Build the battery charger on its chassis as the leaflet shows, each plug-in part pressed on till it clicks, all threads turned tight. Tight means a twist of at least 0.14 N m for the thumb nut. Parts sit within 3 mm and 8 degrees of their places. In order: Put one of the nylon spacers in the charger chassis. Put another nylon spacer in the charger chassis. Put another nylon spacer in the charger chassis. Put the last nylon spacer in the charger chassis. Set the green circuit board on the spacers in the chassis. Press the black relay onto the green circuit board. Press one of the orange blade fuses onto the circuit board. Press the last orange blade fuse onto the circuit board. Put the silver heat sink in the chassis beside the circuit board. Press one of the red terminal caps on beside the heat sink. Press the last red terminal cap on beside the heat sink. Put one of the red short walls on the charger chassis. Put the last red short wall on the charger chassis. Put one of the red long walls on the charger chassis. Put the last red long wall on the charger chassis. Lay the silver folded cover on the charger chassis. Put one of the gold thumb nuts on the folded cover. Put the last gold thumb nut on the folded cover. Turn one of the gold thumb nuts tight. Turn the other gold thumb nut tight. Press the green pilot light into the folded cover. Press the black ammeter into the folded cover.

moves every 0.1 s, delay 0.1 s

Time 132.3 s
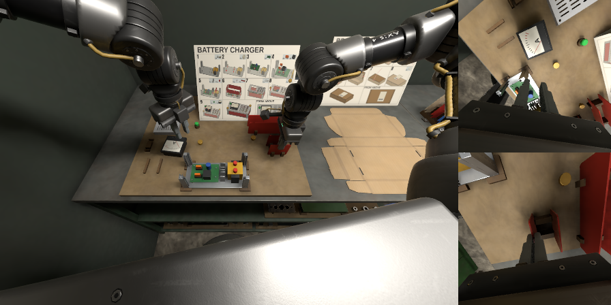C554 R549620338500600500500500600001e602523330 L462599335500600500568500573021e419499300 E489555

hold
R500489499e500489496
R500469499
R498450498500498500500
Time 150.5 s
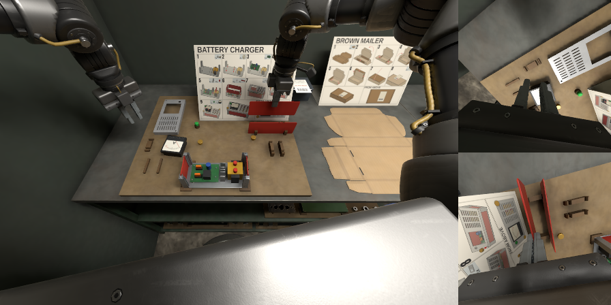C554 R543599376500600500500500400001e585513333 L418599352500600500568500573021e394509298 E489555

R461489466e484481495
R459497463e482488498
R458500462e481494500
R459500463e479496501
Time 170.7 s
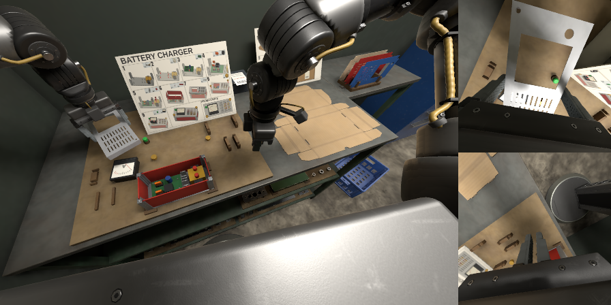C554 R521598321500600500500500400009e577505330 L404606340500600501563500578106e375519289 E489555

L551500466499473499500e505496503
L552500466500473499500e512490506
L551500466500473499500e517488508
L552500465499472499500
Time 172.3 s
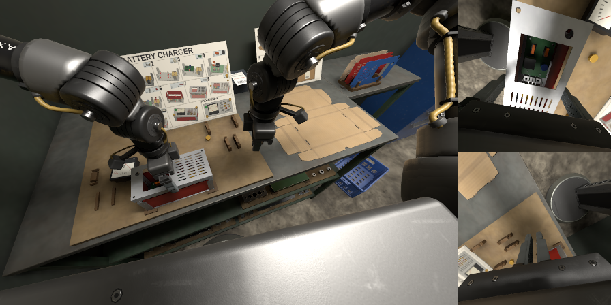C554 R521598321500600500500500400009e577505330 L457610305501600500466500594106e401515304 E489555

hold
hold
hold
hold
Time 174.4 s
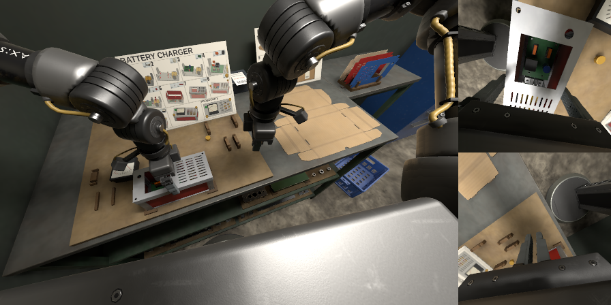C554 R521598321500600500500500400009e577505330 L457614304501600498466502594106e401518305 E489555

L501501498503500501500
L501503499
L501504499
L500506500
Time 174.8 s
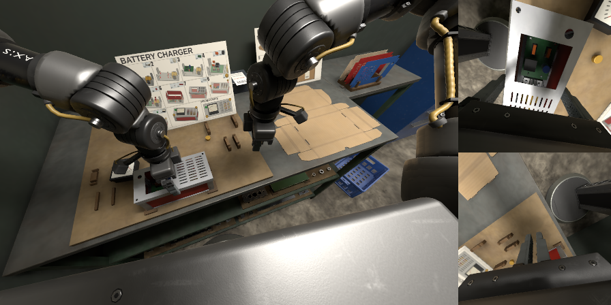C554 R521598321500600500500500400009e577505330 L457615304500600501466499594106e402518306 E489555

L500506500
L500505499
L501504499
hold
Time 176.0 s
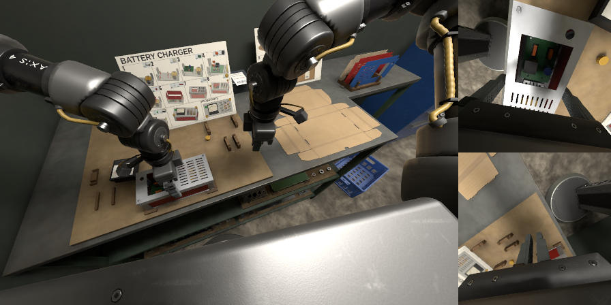C554 R519599323500600500504500400014e575506331 L456615304500600501466500594110e401519306 E489555

R461520533500477500500 L470462500e466469470
R456522536500475500506 L452472499e452480463
R454522537500475500500 L443481498e446490459
R454522538501474500505 L444484497
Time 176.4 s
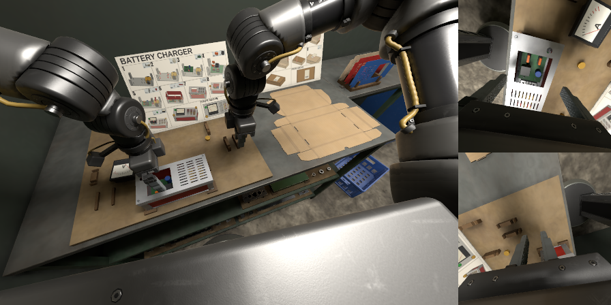C554 R502608337500600499536499407025e559514335 L441602304500600501466499594110e384510292 E489555

R456522538501474500500 L458488498
R457522538501474501505 L474492498
R458523537501475501500 L489496500
R462522534501477501500
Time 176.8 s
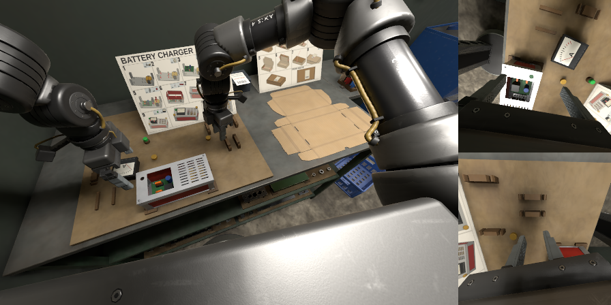C554 R485617352501600499566499425035e539522335 L428599303501600501466499594110e373510282 E489555

R473520523501484501500
R487517511 L500500500
R497510503501498500500
hold
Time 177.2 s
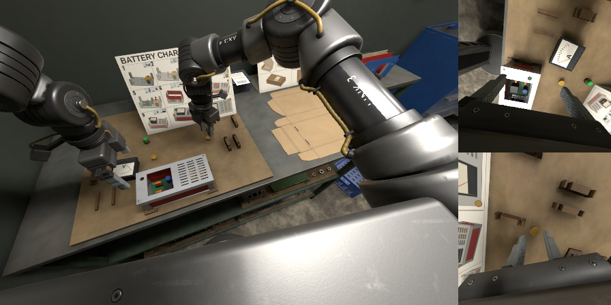C554 R478623358500600499576499435035e530528333 L428599303500600501466499594110e374510282 E489555

R500500500
hold
hold
R500511499
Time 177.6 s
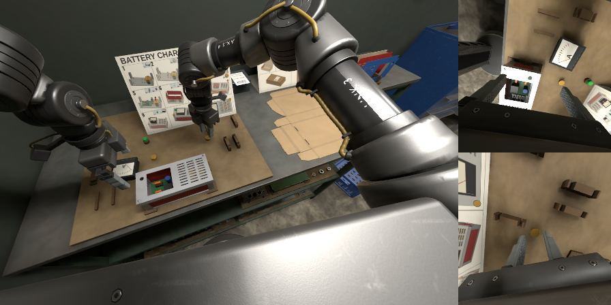C554 R478624359500600500576500435035e529528334 L428599303500600501466499594110e374510282 E489555

R501521498
R501523498
R501516500 L500500500
R500509500
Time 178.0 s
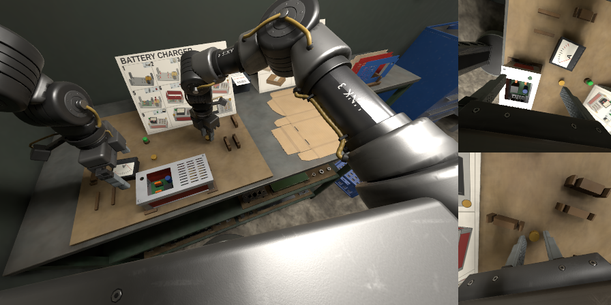C554 R478631358500600500576500435035e528533334 L428599303500600501466499594110e374510282 E489555

R500503499500500500465
hold
R500499500
hold
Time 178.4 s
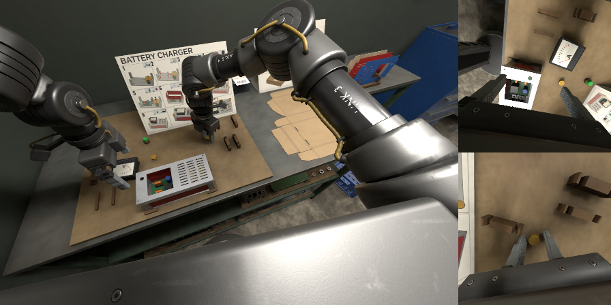C554 R478632358500600500576500435021e528534335 L428599303500600501466499594110e374510282 E489555

hold
hold
R500496500
R500479500
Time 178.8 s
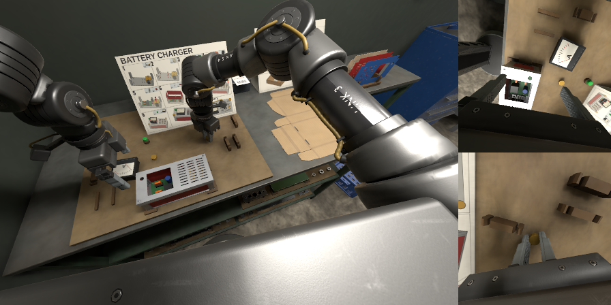C554 R478632358500600500576500435020e528533334 L428599303500600501466499594110e374510282 E489555

R500459500
R501445499
R501442495500497500500
R501448481500488500500
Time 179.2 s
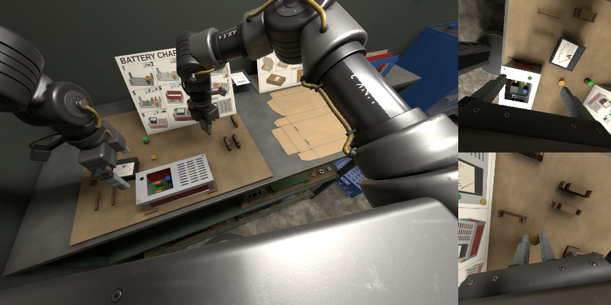C554 R478612358500600501577500436020e531520332 L428599303500600501466499594110e374510282 E489555

R500461465499477500500
R500477450499467500500e509467487
R500491443499463500500
R501499440500461500500
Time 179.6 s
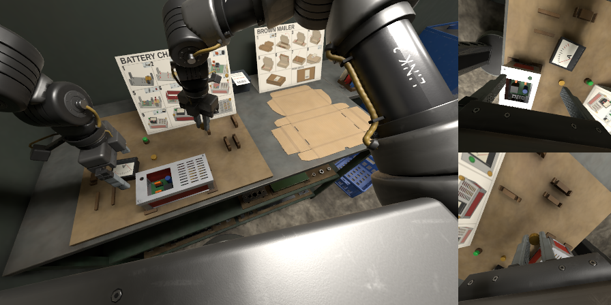C554 R478601337500600501598500478020e535506327 L428599303500600501466499594110e373510282 E489555

R501502445499464500500
R500508463499475499500
R499513482499488499500
R499510495
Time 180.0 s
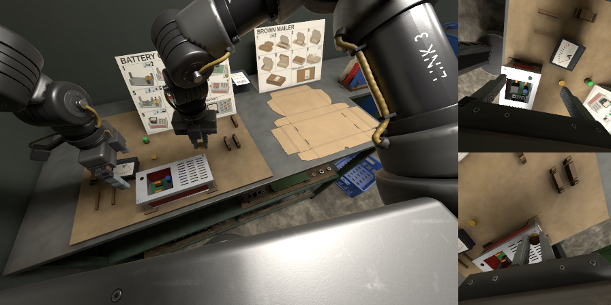C554 R478604324501600500600499507020e533504325 L428599303500600501466499594110e373510282 E489555

R500505499
hold
hold
R500499500
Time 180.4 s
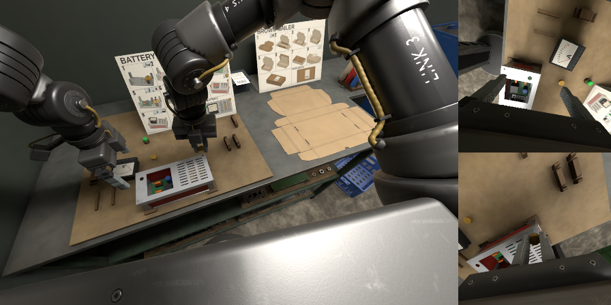C554 R478605324500600500600500508020e533505325 L428599303500600501466499594110e373510282 E489555

hold
hold
hold
hold
R500499500
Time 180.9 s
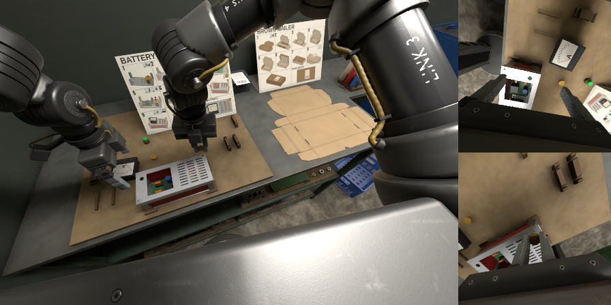C554 R478605324500600500600500508020e533505325 L428599303500600501466499594110e373510282 E489555

hold
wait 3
R501506500500499501504
R502512500
R502514500
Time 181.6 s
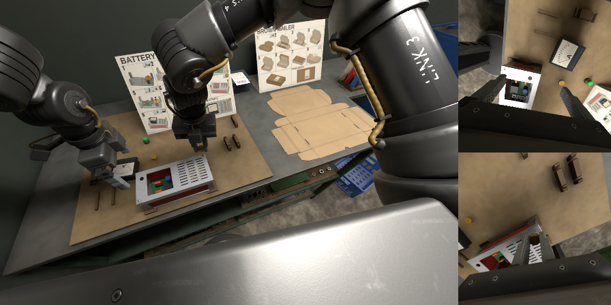C554 R478607324500600500600500509020e533506326 L428599303500600501466499594110e374510282 E489555

R501512500
R500509499
R500506499500504500500
R501503500501524500504
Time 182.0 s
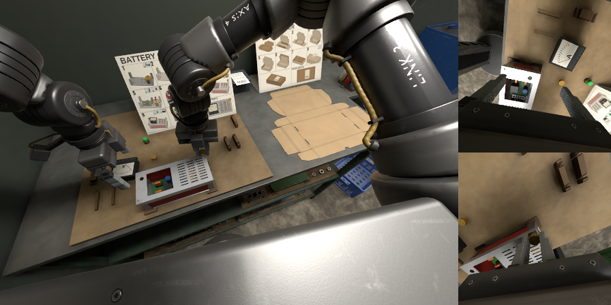C554 R478611324500600500600500508020e532509327 L428599303500600501466499594110e374510282 E489555

R501502500500546500500
R501502500500559500500
R501502500500561500500
R501502500500562500500e503510506
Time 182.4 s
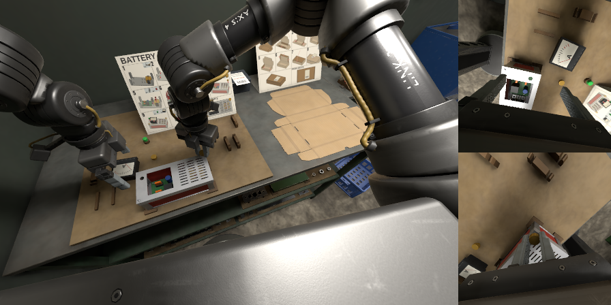C554 R478611324500600501580500440020e533513330 L428599303500600501466499594110e374510282 E489555

R501502500500562500500
R501502500500563500500
R501502500500563500500
R501502500500562500500
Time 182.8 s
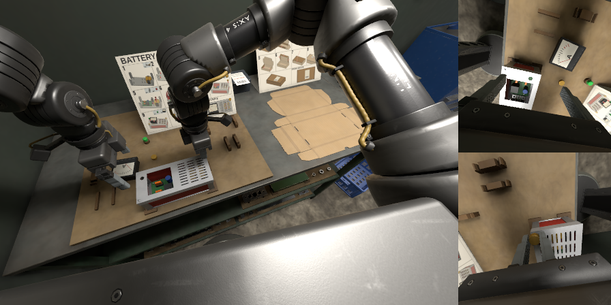C554 R478611324500600500517500402020e534517332 L428599303500600501466499594110e374510282 E489555

R501502500500562500500
R501502500500562500500e500505502
R502502500500563500500e500498499
R502502500500562500500
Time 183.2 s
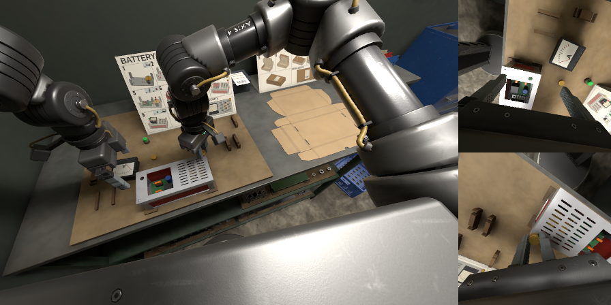C554 R478611324500600500429500430020e534519333 L428599303500600501466499594110e374510282 E489555

R502501500500562500500e501502501
R502501500500562500500e499500500
R502501500500562500500
R502501500500562500500e500500500
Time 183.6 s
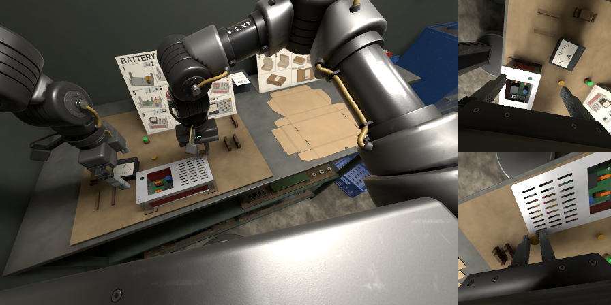C554 R478611324500600500400500497020e535520333 L428599303500600501466499594110e374510282 E489555

R502501500500562500500e500499499
R502501500500562499500
R502501500499562500500e500500500
R502501500499562500500
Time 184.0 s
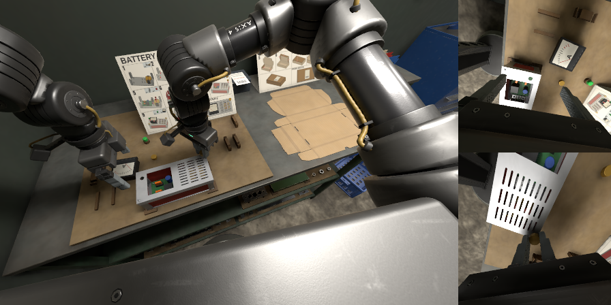C554 R478611324500600500440500580020e535520333 L428599303500600501466499594110e374510282 E489555

R502501500500562500500e500503501
R502501500500562499500e499499499
R501501500499562500500e499498499
R501501500499562500500
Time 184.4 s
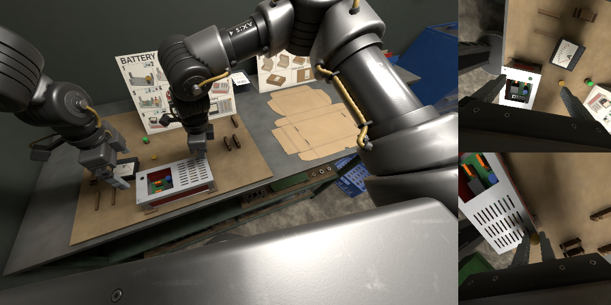C554 R478611324499600500511500599020e535520333 L428599303500600501466499594110e374510282 E489555

R501501500499558500500
R501501500499538500500
hold
R501501500500503500500
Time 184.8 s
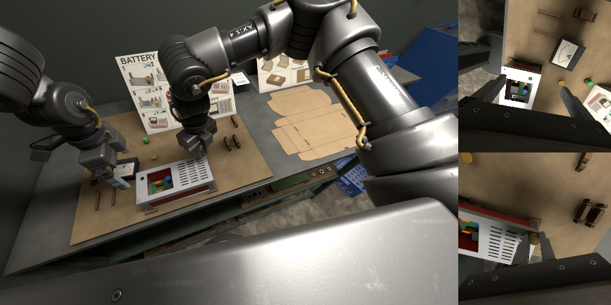C554 R478612324499600500569501572020e536523334 L428599303500600501466499594110e374510282 E489555

hold
hold
R501501500500500500510
R501501500500500500508
hold
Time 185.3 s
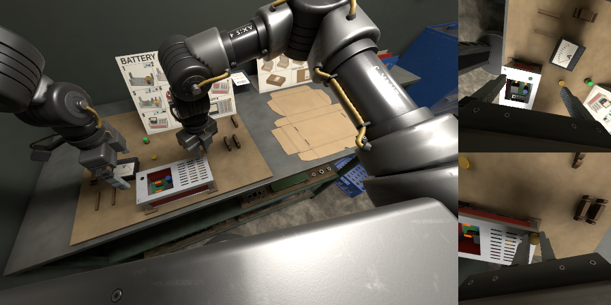C554 R478612324499600500570500572030e536523335 L428599303500600501466499594110e374510282 E489555

hold
R503490500e503489497 L507500507500501500500
R507472501500498500500e509468490 L520499519500503500500
R520465505500493500500e521461490 L533499529500505500500
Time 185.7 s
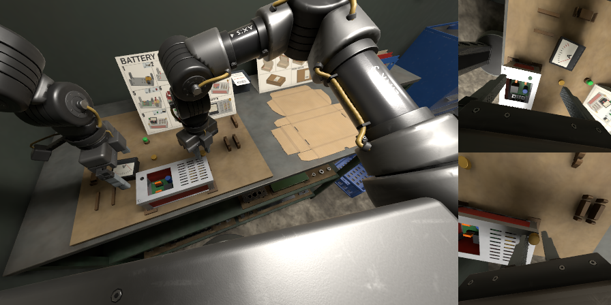C554 R479609324499600500569500572028e538518333 L430599305500600501467499594110e377510285 E489555

R539474509500486500500 L539498534500505500500
R554487512499482500500 L534499530500504500460
R559494514500480500500 L524500522500503500460
R557496514500480499500 L512500512500502500460
